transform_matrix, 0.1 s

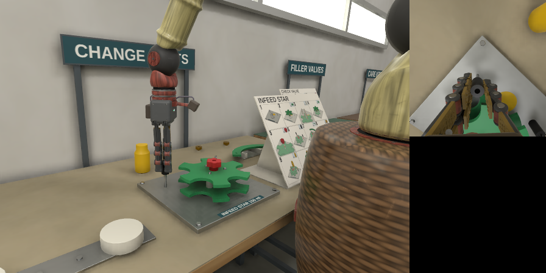R 557 -20 904, 1 0 -100, 34 -94 0, 19. Base. Camera 182 525 1140, 41 -88 -23, -90 -43 2
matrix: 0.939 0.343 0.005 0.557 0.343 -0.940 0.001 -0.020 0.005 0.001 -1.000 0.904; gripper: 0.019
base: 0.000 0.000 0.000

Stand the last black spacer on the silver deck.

matrix: 0.939 0.343 0.003 0.558 0.343 -0.939 0.001 -0.019 0.003 0.000 -1.000 0.904; gripper: 0.011
